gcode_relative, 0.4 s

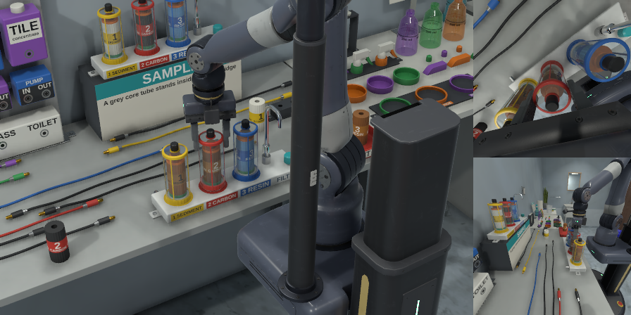R 337 126 948, 0 0 -100, -36 -93 0, 56. Base. Camera -965 821 1949, 70 -41 -58, -52 -86 -2

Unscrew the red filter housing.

G91 G1 X-0.2 Y-0.1 Z0.3 A-0.2 B-0.4 C28.4 S67.4
